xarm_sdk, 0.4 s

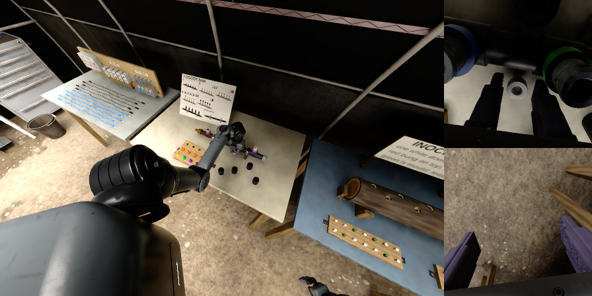R 469 -163 861, 0 0 -100, 0 100 0, 94. L 415 559 853, 0 0 -100, 71 -70 0, 35. Base. Head 73 55. Camera 181 69 1656, 16 55 -82, 96 -29 0
right.set_servo_cartesian([468.6, -163.3, 861.2, 180.0, 0.0, -180.0])
right.set_gripper_position(850)
left.set_servo_cartesian([414.9, 559.2, 852.7, -179.9, 0.0, 45.5])
left.set_gripper_position(316)
base.move(0.0, 0.0, 0.0)
head.move(73.4, 54.9)

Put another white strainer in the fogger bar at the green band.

right.set_servo_cartesian([468.5, -163.4, 861.2, 180.0, 0.0, -180.0])
left.set_servo_cartesian([414.9, 559.2, 853.8, -179.9, -0.1, 45.5])
left.set_gripper_position(0)
base.move(-0.1, 0.1, 0.0)
